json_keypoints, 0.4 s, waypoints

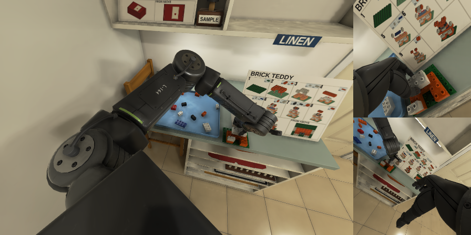R 351 -241 295, 0 0 -100, 92 39 0, 81, tips 13 -10 103, 18 89 104, 3 90 105, -11 90 102, -24 88 86. L 566 52 63, 0 -1 -100, -87 -49 0, 15, tips 11 -19 104, 13 -57 105, 5 -37 53, -8 -36 47, -18 -35 43. Base. Head 43 49. Camera 110 52 540, 48 45 -75, 68 -73 0
{"right": {"points": [350.7, -241.3, 415.3, 304.8, -260.8, 295.1, 397.4, -221.7, 295.4], "thumb": [12.6, -10.4, 103.3], "index": [17.7, 89.0, 104.3], "middle": [3.3, 89.6, 105.3], "ring": [-10.5, 89.9, 102.2], "little": [-23.7, 87.9, 85.7]}, "left": {"points": [565.2, 53.1, 182.7, 550.4, 42.9, 62.8, 581.1, 60.3, 62.7], "thumb": [10.7, -19.3, 104.3], "index": [13.2, -56.9, 105.0], "middle": [5.5, -37.4, 53.1], "ring": [-8.2, -35.6, 47.1], "little": [-18.2, -34.5, 43.3]}, "base": [0.0, 0.0, 0.000], "head": [0.749, 0.849]}

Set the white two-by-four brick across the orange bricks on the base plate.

{"right": {"points": [350.8, -241.4, 415.3, 304.9, -260.9, 295.1, 397.5, -221.7, 295.4], "thumb": [12.5, -10.3, 103.3]}, "left": {"points": [565.3, 54.1, 165.6, 557.6, 46.6, 45.7, 574.8, 56.8, 45.6], "thumb": [15.7, -51.0, 92.2], "index": [17.3, -26.9, 91.8], "middle": [5.5, -37.5, 53.1], "ring": [-8.3, -34.9, 47.7], "little": [-18.0, -34.6, 43.4]}, "base": [0.1, -0.1, 0.000], "head": [0.747, 0.849]}
